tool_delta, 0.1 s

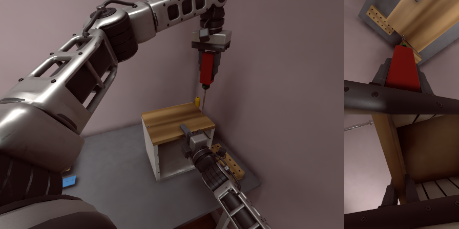R 41 368 422, -37 0 93, 0 100 0, 15. L 130 168 523, 10 99 13, -80 0 60, 42. Base. Head 39 35. Camera 1361, 0 57 82, 100 0 0

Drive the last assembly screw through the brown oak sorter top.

R500502500500500500485 L501501507500500500490 B500500500 E500500
